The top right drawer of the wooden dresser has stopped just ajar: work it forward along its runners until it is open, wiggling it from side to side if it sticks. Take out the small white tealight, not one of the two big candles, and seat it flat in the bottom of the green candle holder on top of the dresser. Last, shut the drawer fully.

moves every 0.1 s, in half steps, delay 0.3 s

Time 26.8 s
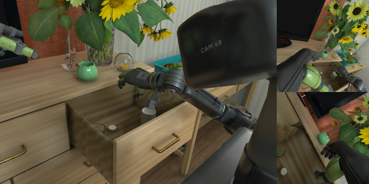C527 R497595435479579558416455531051t515514624i521579625m504579625r488580622l473582609e594606402 L447529349572542555559503419096t515512623i521394624m504394625r487393622l472396602e418581276

R491512509485502468500
R493512508486502472500
R496508507489500477500
R497504503492500485500
hold
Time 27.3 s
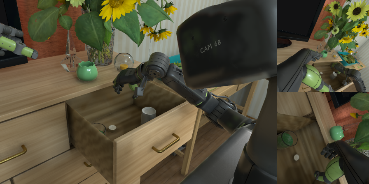C527 R495600438507589544408489537051t515514624i521579625m504579625r488580622l473582609e579599407 L447529349572542555559503419096t515512623i521394624m504394625r487393622l472396602e418581276

hold
hold
R503496499500500500500
hold
R501498498t500497501i499504501m500496498r500499500
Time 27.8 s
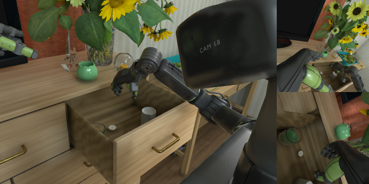C527 R495601438515590540407499537051t515514624i521579625m504579625r488580622l473582609e573597408 L447529349572542555559503419096t515512623i521394624m504394625r487393622l472396602e418581276

Rt499490502i497513502m501482489r500485494l501493500
Rt500481500i496519500m501470471r501466477l504472493
Rt500479498i495517498m502471458r502464458l506458472
Rt500484497i498513497m501485465r503479456l505468457
Ri498508498m501495484r501493472l503487463
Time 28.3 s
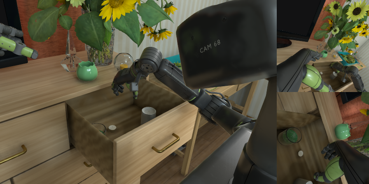C527 R495601438516591540407500537056t515507626i519589627m505566618r487570618l473577609e573597408 L447529349572542555559503419096t515512623i521394624m504394625r487393622l472396602e418581276

Rm501498493r500499490l500500481
Rm500499496r500500498l500501493
Rm500500496r500500498l500501497
R499496497r500501496l500500497
R494494494502498501500r500500498
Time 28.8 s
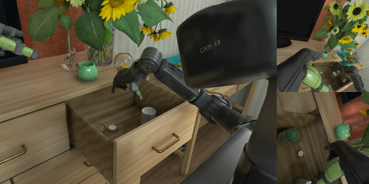C527 R495601438516591540407500537072t515488623i516606624m506543577r490540570l479539563e573597408 L447529349572542555559503419096t515512623i521394624m504394625r487393622l472396602e418581276

R487492489504494501500r500500498e497488503
R480490485504492501500e498478506
R473488480506490500500e496474507
R468488477506486500500e491470508
R465488473506486500500e493464508
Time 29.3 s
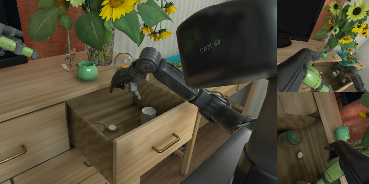C527 R493600437514590541406499535072t515488623i516606624m506543574r490540567l478539559e572596409 L447529349572542555559503419096t515512623i521394624m504394625r487393622l472396602e418581276

R465490471506486502500e497458508
R466492470506484500500e496452507
R470496471506484500500e498450506
R473500474504486499500e503442505
R480504477503488499500e503442503
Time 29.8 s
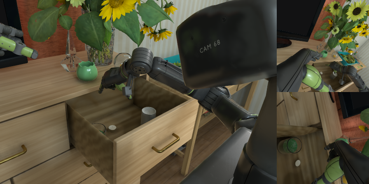C527 R483598431509587548403497523072t515488623i516606624m506543574r490540566l478539559e571586411 L447529349572542555559503419096t515512623i521394624m504394625r487393622l472396602e418581276

R489508482503488497500e504442499 Le500498500
R496510488501490496500e505440497
R504512495499494496500e512442496
R510510501497498497500e511442493
R517516506e516444491
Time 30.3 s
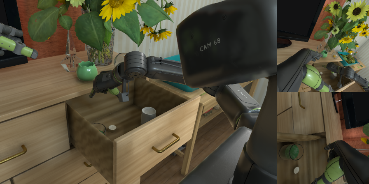C527 R477599426505585552401499511072t515488623i516606624m506543574r490540566l478539559e572571412 L447529349572542555559503419096t515512623i521394624m504394625r487393622l472396602e418581275

R523514512496502499500e518446489
R530512518494506498500e519450487
R531510521494508500500e519456487
R533508522494508500500e519462487
R533504520494508500500e519464487
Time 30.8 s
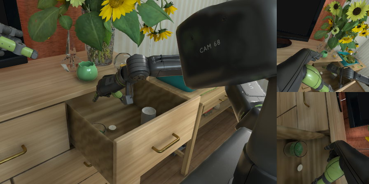C527 R481603428506587549401501511072t515488623i516606624m506543574r490540566l478539559e576555410 L447528349572542555559503419096t515512623i521394624m504394625r487393622l472396602e417581275

R532502519496508501500e517470487
R528502518497508503500e515474488
R525502515495508503500e511480491
R521498511497506501500e509484492
R515498507498504499500e504490495
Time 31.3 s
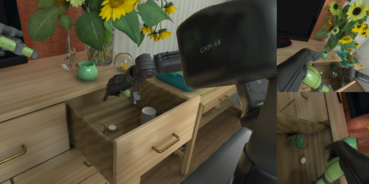C527 R489605433509589544402501518072t515488623i516606624m506543574r490540566l478539559e582545406 L447529349572542555559503419096t515512623i521394624m504394625r487393622l472396602e417581275

R508498503e501496498
Re498498499
hold
hold
R501500498t500502501i499499501
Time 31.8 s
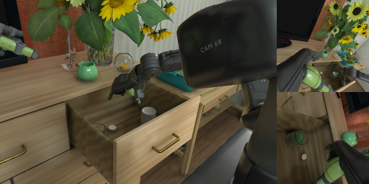C527 R493606435510591541402500522072t515488623i516606624m506543574r490540566l478539559e584541404 L447529349572542555559503419096t515512623i521394624m504394625r487393622l472396602e417581275

R497510503499500502500t500518502i499488502e496516507
R493524508t500517502i499488502e491532514
R485548514i500486501e482550521
R478568522t500499500i500495501e470552521
R472580527t501512500i501484500m500500498r500501498l501500499e461558521
R470580526501500503500t500503500i500498500m500501500r500501500l501500500e465560518
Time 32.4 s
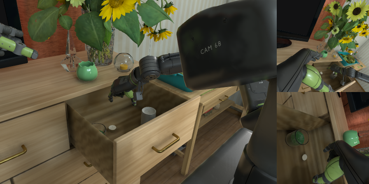C527 R491610437509591541402500522051t515503625i515594626m506543574r490540566l478539559e584545405 L447529349572542555559503419096t515512623i521394624m504394625r487393622l472396602e417581275

R472582527t501516499i501487499m500500498r500500498l501500499
R474580527t500496499i500505499m500500501r500500501l500500501
R475572523
R479560518r500500501
R487540513
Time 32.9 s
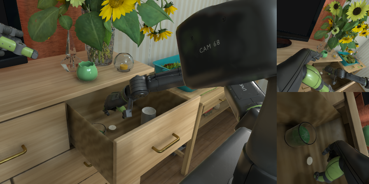C527 R484632445509591541403500522033t515514625i515580626m506544573r490540565l479539559e574559410 L447529349572542555559503419096t515512623i521394624m504394625r487393622l472396602e417581275

R494522506
R497508501
hold
hold
hold
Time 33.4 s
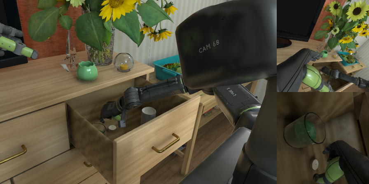C527 R480644449509590542402500522044t515506624i515587625m506544574r490540566l479539560e567568411 L447529349572542555559503419096t515512623i521394624m504394625r487393622l472396602e417581275

R501506503t500506500i500494500
R502516507
R503524511498500499500i500494500
R501528515t500504500i500495500e482512498
R502530513i500495500
R503528511t500503500i500495500
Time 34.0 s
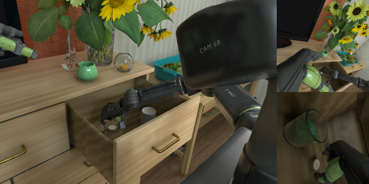C527 R480647451509591541402500522037t515511624i515582625m506544574r490540566l479539560e566569411 L447529349572542555559503419096t515512623i521394624m504394625r487393622l472396602e417581275

R504520508t500504500i500495500
R503514505t500504500i500495500
Rt500504500i500496500
Rt500504500i500496500
R501498498t500504500i500496500
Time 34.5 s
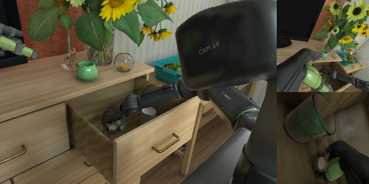C527 R480654454509591541402500522028t515516624i515574625m506544574r490540566l479539560e563573411 L447529349572542555559503419096t515512623i521394624m504394625r487393622l472396602e417581275

Rt500504500i500496500
Rt500501500i500498500
Rt500504499i500497499
Rt501508498i501492498m500500497r500500497l500500498
Rt501511498i501489498l501500497
Rm500500497r500500497
Rt501511499i501489498m500500497r500500497l501501497
Rm500500497r500500497
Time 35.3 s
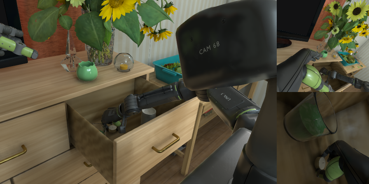C527 R480655455509591541402500522020t515521624i516569625m506544572r490540565l479539558e562574411 L447529349572542555559503419096t515512623i521394624m504394625r487393622l472396602e417581275

Rm500500497r500500497l500500498
Rm500500497r500500497l500500498
hold
Rm500500497r500501497l500501498
R503500499
hold
